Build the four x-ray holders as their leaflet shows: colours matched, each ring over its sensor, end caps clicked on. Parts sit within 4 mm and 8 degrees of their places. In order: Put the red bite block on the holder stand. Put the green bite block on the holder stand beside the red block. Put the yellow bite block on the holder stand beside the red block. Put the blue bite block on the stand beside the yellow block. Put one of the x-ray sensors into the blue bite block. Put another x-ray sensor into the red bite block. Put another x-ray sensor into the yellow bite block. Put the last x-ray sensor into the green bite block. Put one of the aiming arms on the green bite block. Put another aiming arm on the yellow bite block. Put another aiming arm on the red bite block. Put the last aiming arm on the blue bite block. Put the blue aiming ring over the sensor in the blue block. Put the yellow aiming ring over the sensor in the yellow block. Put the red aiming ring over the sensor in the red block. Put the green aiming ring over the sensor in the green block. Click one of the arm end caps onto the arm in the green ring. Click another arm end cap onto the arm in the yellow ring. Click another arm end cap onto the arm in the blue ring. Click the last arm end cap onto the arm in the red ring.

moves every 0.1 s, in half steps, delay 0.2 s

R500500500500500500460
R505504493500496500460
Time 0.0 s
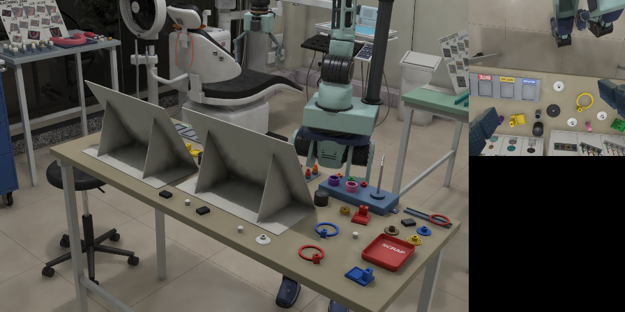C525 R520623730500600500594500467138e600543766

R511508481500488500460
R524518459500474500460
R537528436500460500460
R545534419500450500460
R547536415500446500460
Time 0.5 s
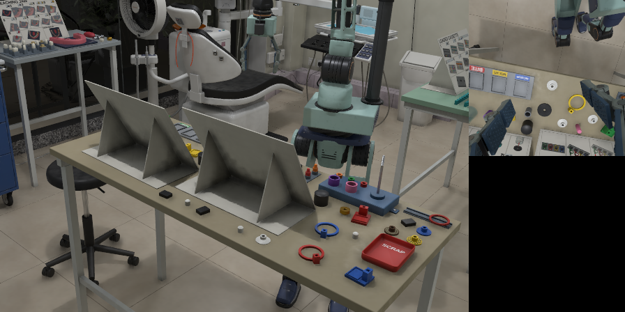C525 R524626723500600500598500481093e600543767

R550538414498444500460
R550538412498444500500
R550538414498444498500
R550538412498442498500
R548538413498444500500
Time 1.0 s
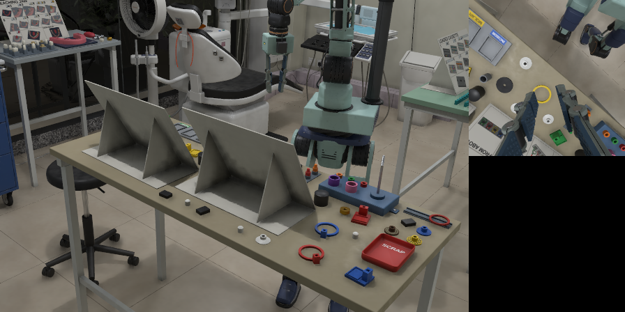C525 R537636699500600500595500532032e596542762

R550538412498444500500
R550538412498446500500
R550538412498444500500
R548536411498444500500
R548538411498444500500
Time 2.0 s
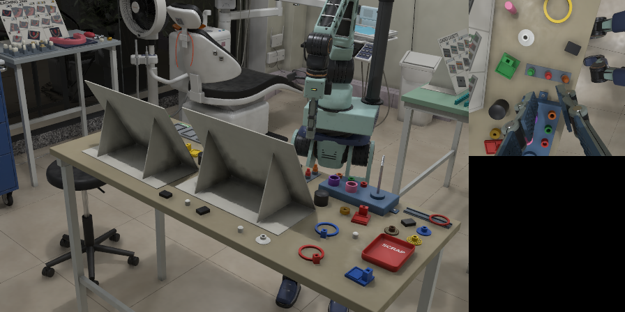C525 R565658651500600501516499599031e595546724

R548538411498444500500
R548536411498444500500
R548538411498444500500e509542431
R548538411498446500500e509548433
R550538410498444498500e505554432
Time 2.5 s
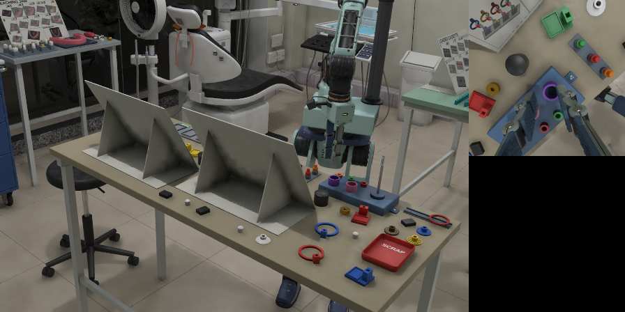C525 R579668627500600501463499593031e596555703

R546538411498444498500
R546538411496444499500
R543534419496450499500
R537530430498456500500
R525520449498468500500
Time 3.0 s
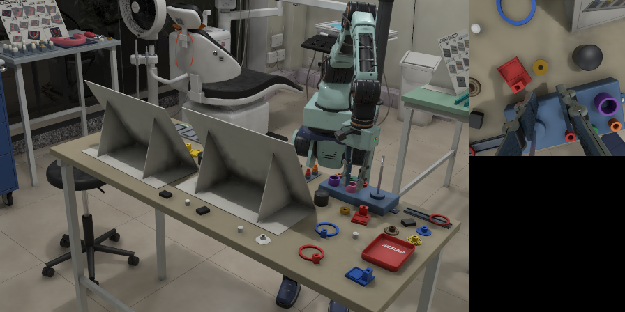C525 R593679603500600501421499561031e598571684

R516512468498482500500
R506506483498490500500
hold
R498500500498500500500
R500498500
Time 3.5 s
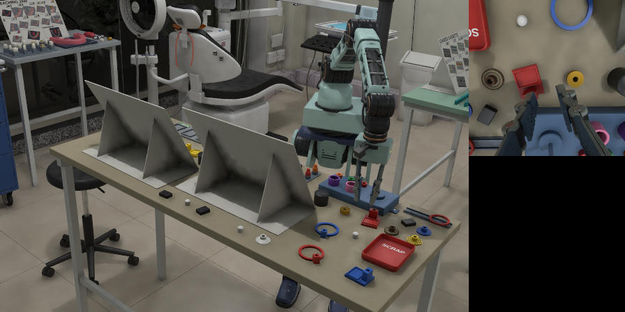C525 R598683593500600501409499542031e599583675

hold
R504496499
R508488497
R521490493
R536502488500502500500
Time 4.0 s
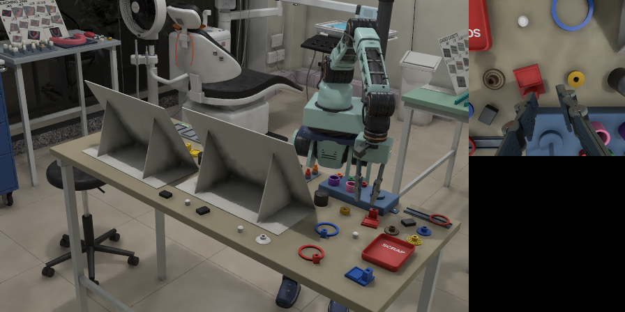C525 R599682593500600500410500543031e599582675

R534514490
R519518494
R506512497
hold
R500502500
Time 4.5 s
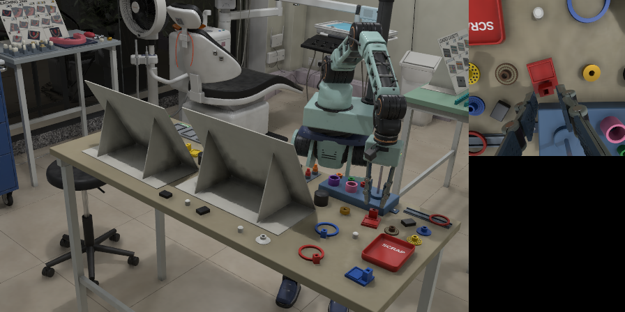C525 R605684591500600500410500544031e602585674

hold
hold
R500504500
R500514502
R500526502
R500536500
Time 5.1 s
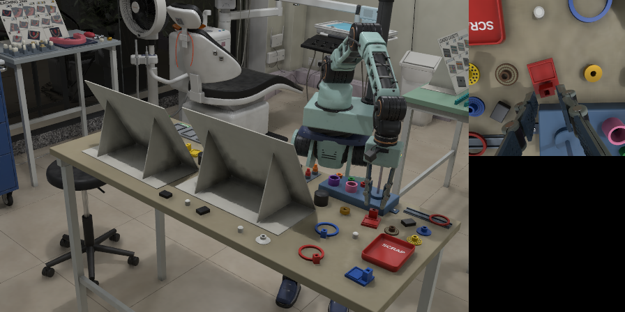C525 R606685591500600500410500544031e602585673

R500534500
R500524500
R498510500
hold
hold
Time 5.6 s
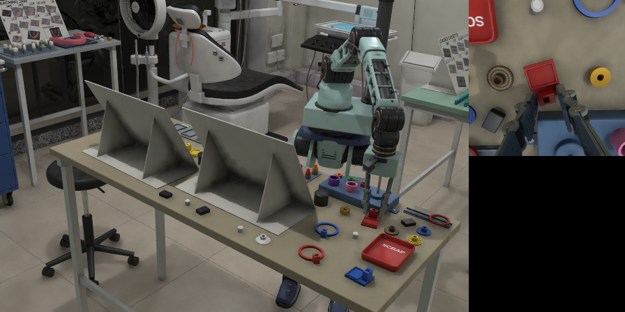C525 R606693591500600500410500544031e602588672

R502500500500500500481
hold
R500500500
hold
hold
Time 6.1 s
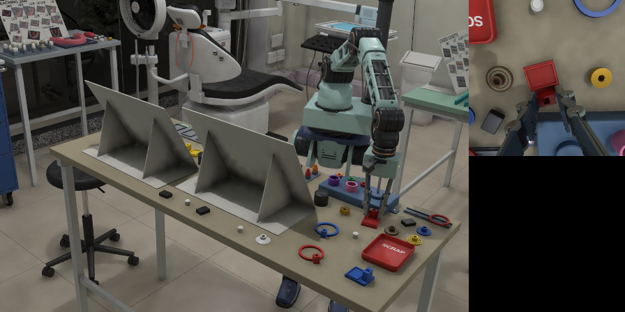C525 R606693591500600500410500544024e602588672

hold
R500486500
R500468500
R500438500e506474515
R498420504500502500500e505466521
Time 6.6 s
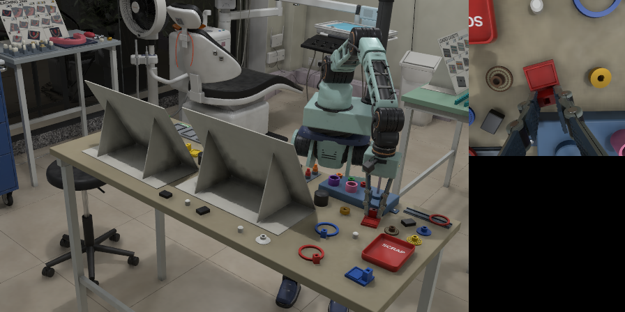C525 R605692591500600500410500544023e602588672

R484418518500512500500
R463438538500524500500
R442468555500536500500
R433492568502544500500
R428502575502548500500
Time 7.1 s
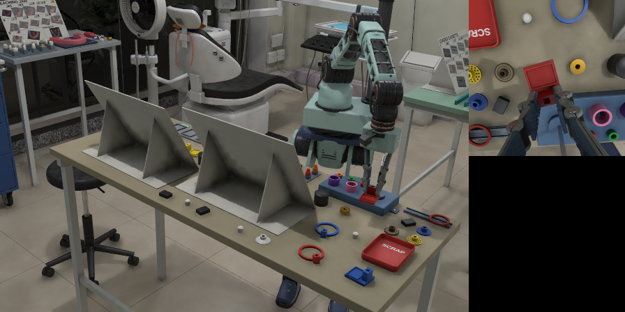C525 R601674595500600499415500552023e601576679

R423504579502550500500
R425502577500548500500e486462543
R426504575502548500500e489468539
R428504575502548500500e487472537
R426504575502548500500e485474534
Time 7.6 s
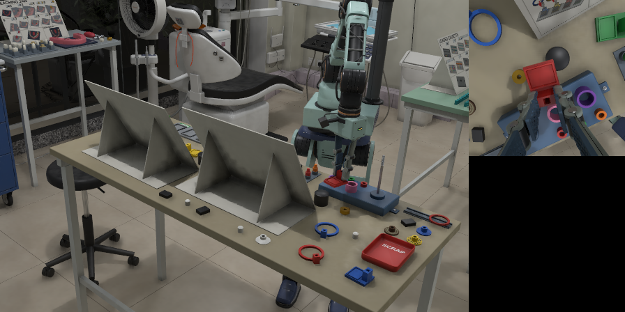C525 R581673615500600499446501584023e596563692

R424502575500548500500e485476534
R424502577500548500500
R425504577502548500500
R426504575502548500500
R426504575502550500500
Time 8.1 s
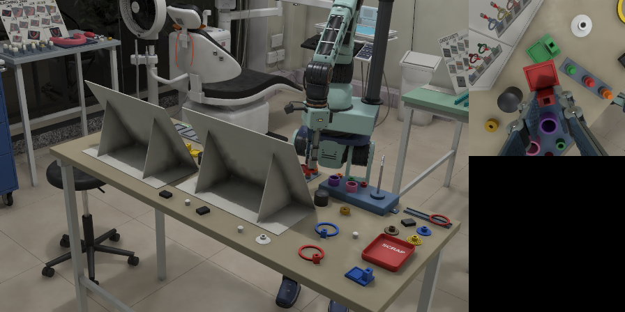C525 R561674636500600499489501599023e592556703

R426504575502548500500
R426504575502548502500
R425504577502548502500
R428502573500548500500
R426504575500548500500e481502506
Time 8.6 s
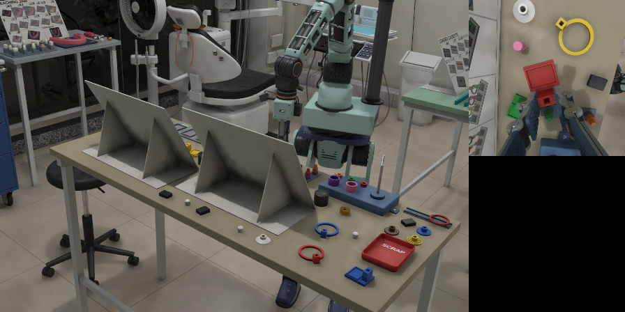C525 R540676657500600500536500593023e586553709

R426504575502548500500
R426504575502548502500
R424504577502548502500
R426504575502548500500
R426504575500548500500
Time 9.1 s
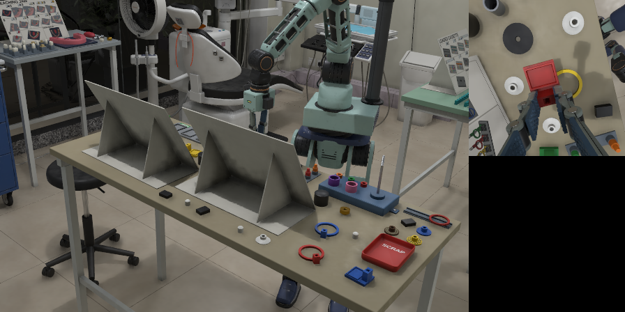C525 R519677677500600500574500568023e579553712

R426504575500550502500
R425504577502548502500e461520491
R426504575502548500500e455524490
R424504575500548500500e450526494
R424504577500550502500
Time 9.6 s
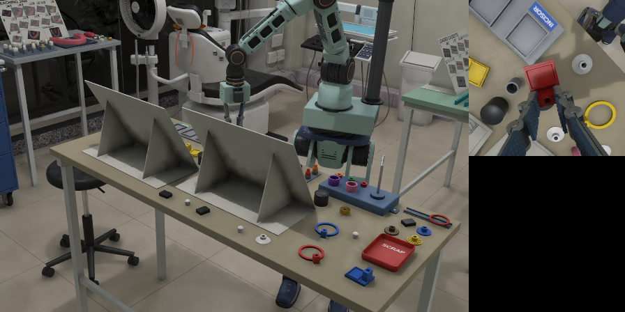C525 R499678698500600500596500528023e569557711

R426504575502548502500
R426504573502548502500
R426504575500548502500
R426504575500548502500
R426506573500548502500
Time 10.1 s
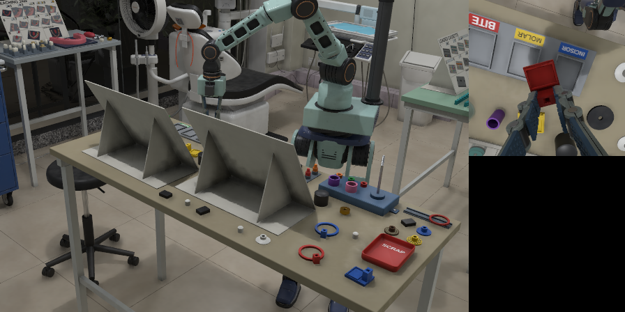C525 R478679719500600501598500481023e553565711

R430510570502546502500e438550514
R439520563502540502500e444550513
R454528544500528502500e454542514
R472526527500516502500
R488522513500508502500
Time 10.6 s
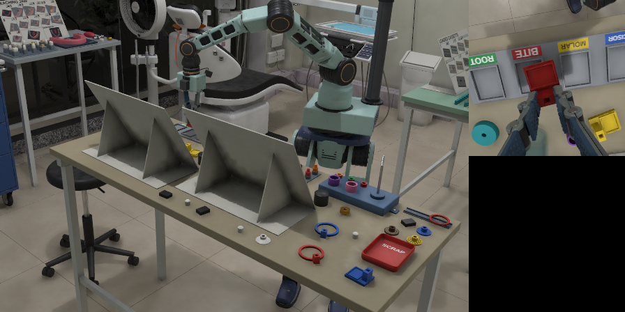C525 R458682738501600501581500441023e536578715

R498512502
hold
hold
hold
R500502498
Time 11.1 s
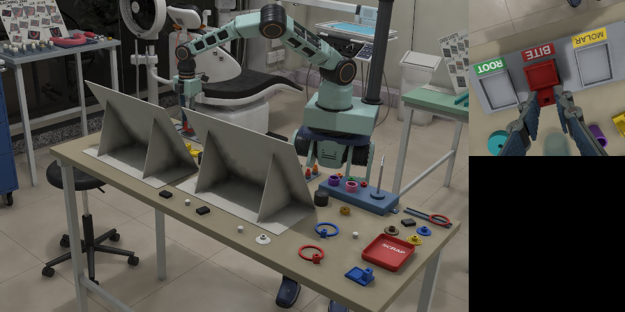C525 R455687742500600500576500435023e531582717

R501506496
R501512496
R500516498
R500518500
R500516500
R500510500
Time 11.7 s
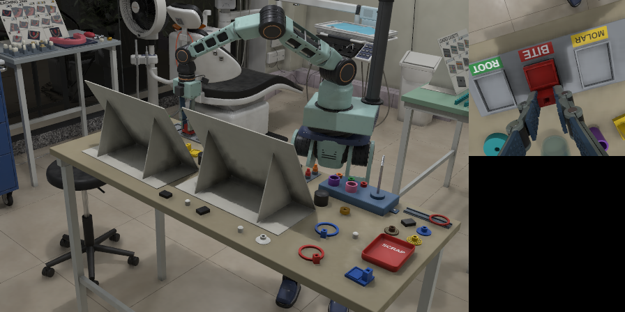C525 R455690741500600500576500435023e531583716

R500506502
hold
hold
R500502500502500500515
R500502500502500500512
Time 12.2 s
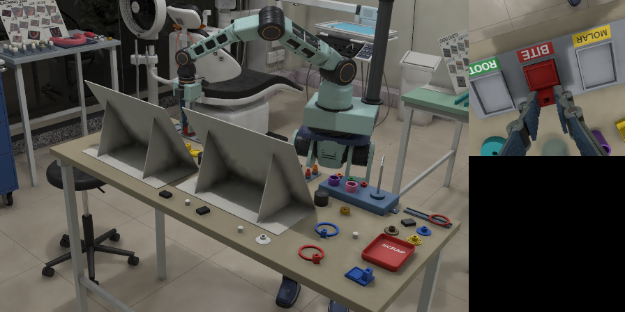C525 R455692741500600500576500435023e530584716

hold
hold
hold
hold
R500486500
R500470498
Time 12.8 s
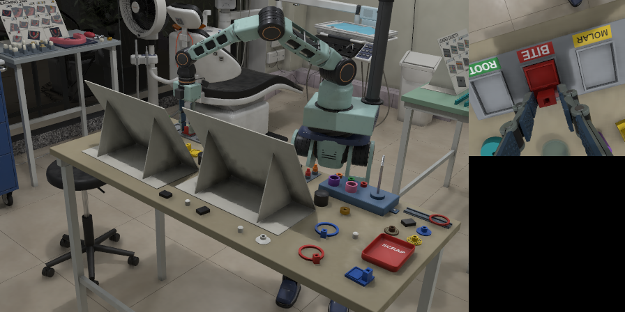C525 R455692741500600500576500435035e530584716

R507448491
R519438478500502500495
R540454453500506500500
R557478433500506498500e556468459
R565492422500506498500e560472453
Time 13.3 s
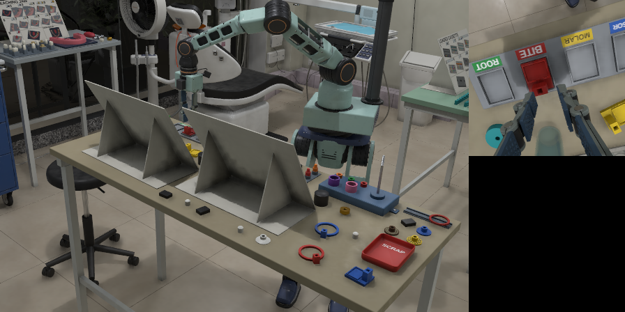C525 R458680738499600500575501434030e535578715

R567498418500508500500e564472458
R569500420500508500500e563474464
R569500420500506498500e563478468
R569500418500506498500e560482471
R567500420500508498500e560484473
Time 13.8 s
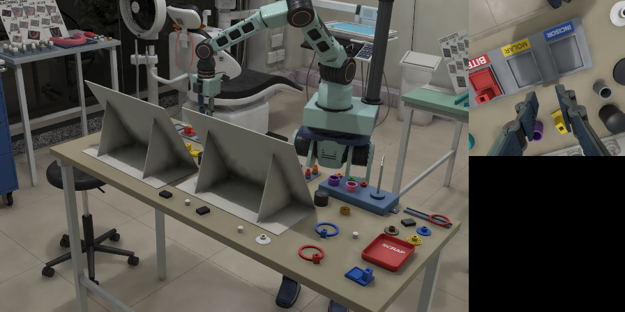C525 R476679716499600500571501429030e552570705

R567500422500508498500e559486477
R567500420500506498500e559488479
R569500418498506500500e559490479
R569500420498506500500
R569500420500508498500
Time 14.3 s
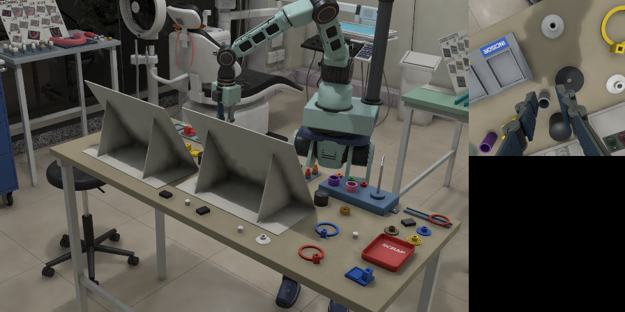C525 R495679694500600501566501425030e569565698

R565500420500508498500
R565500420500506500500
R569500418498506500500
R569500422498506500500e551508482
R567500422500508498500
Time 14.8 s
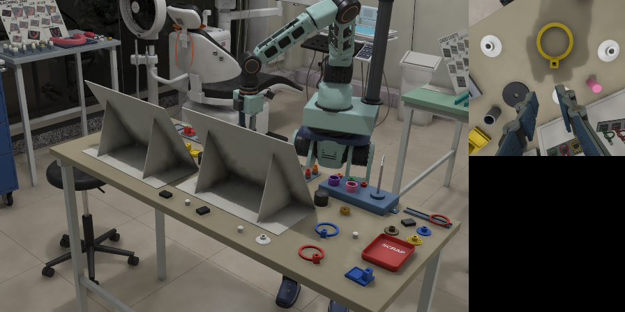C525 R514679672499600501560501420030e585564693

R569500418500508498500
R567500420498506500500
R567502420498506500500
R564508424500506500500
R555518435500506500500e531526476
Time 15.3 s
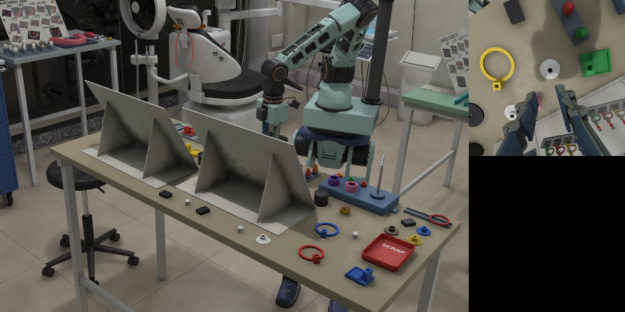C525 R532678650500600500555500416030e599566689

R543526449e523526477
R524526473498502500500e510520483
R510522487
R501512496
hold
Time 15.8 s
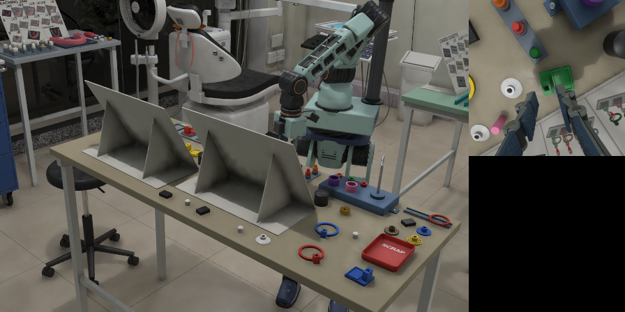C525 R544684637500600501551501414030e606572683

hold
hold
R503508504500502498500
R507518509
R505530507
R502538502
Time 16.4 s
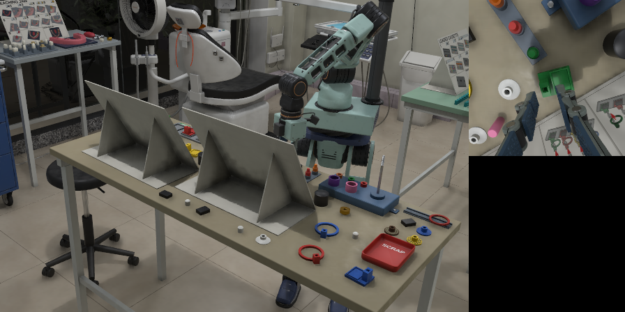C525 R544686637500600500551500414030e606573682

R498532500
R500522500
hold
R500502500
hold
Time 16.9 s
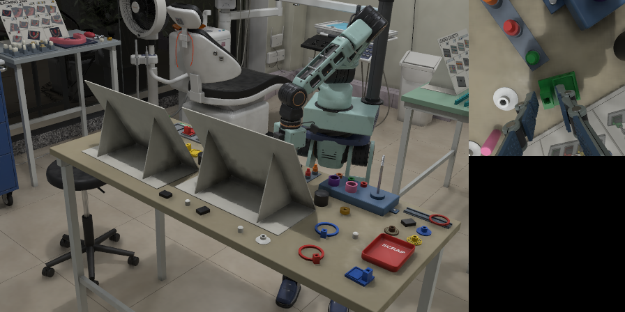C525 R545694638501600501551500414030e605576680

R500500500500500500477
hold
hold
hold
hold
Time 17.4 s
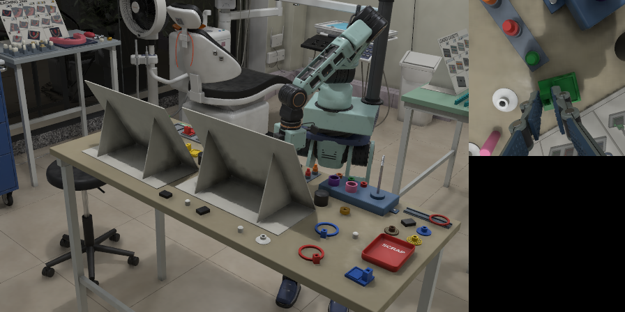C525 R545694638501600500551500414013e605576680

hold
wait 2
R500484500
R500466500
R500438500
R496418503500498500500e512466532
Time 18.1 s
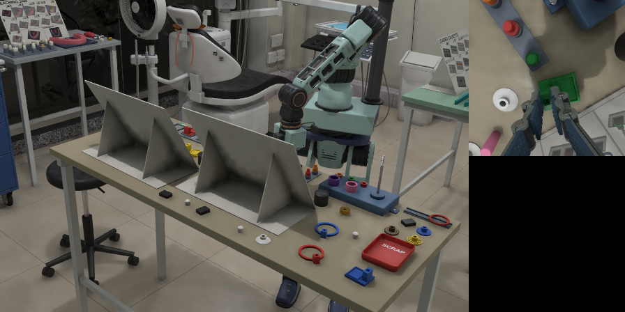C525 R545693638501600500551500414013e605576680

R481420522500492500500
R464442542500482500500
R444472561502472500500
R432494576502464498500
R427506579500462498500e449484518
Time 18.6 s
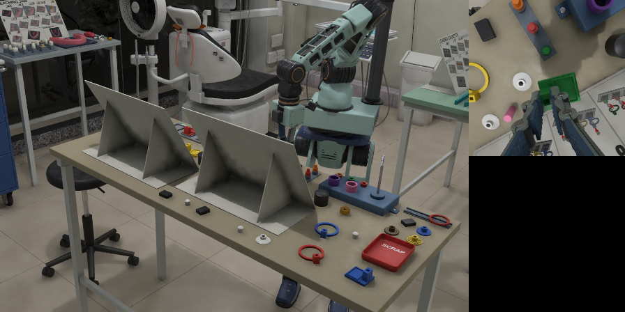C525 R541675642500600500557500418013e605566689

R427506581500462500500
R429506580502464502500
R429506580502464502500
R429506580500464500500
R427504581500462500500
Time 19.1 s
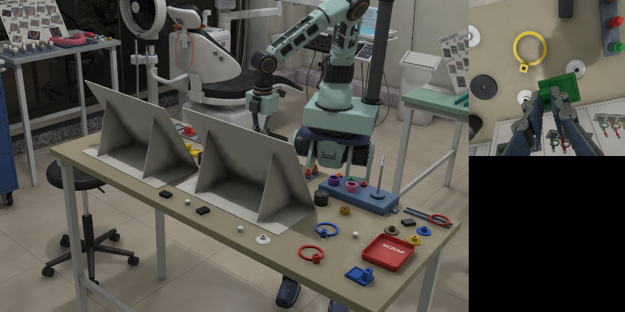C525 R521675664500600500582500442013e590561695

R427504581500462500500e443500519
R427506579500462500500e443506517
R427506579500462500500
R429506580502462502500
R427506581500462502500
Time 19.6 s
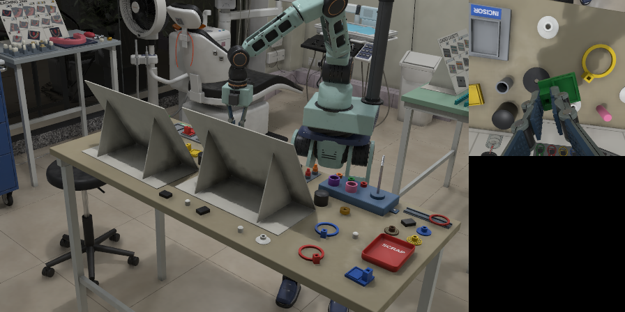C525 R501676686501600500597499474013e574561701

R429506582500462500500
R429506580500464500500
R427506581500462502500e440520529
R427504581500462502500e440522529
R427504581500462502500e439524536
